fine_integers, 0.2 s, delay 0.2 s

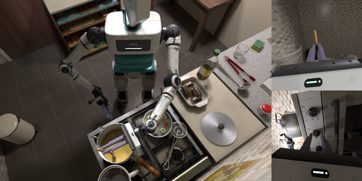R 436 -185 795, 87 49 0, -15 26 -96, 40. L 723 -146 1129, 44 -90 2, -90 -44 0, 11. Base. Camera 864 13 1978, -48 0 -88, 1 100 -1
43624,-18492,79450,-12483,10043,-5911,3984,72272,-14614,112875,15230,-9406,15488,1118,0,0,0

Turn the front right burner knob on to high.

43600,-18478,79448,-12487,10036,-5909,3984,67056,-17917,112898,15116,-9543,15345,48,-1,0,0
